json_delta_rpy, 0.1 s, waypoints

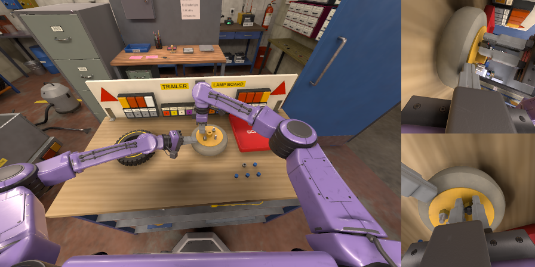R 598 -15 77, 0 0 -100, 100 -10 0, 17. L 538 27 67, 37 -85 -36, 14 -33 93, 0. Base. Head -1 48. Camera 127 -1 568, 67 -1 -74, -1 -100 0

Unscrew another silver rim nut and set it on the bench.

{"right": {"position": {"x": -5.3, "y": -2.4, "z": -1.0}, "rotation": {"roll": -0.1, "pitch": 0.0, "yaw": 53.9}, "grip": 0.00}, "left": {"position": {"x": 0.0, "y": 0.4, "z": -6.2}, "rotation": {"roll": 1.1, "pitch": 1.0, "yaw": -0.5}}, "base": {"forward": -0.1, "left": 0.0, "turn_left": 0.0}, "head": {"pan": -0.1, "tilt": -0.3}}
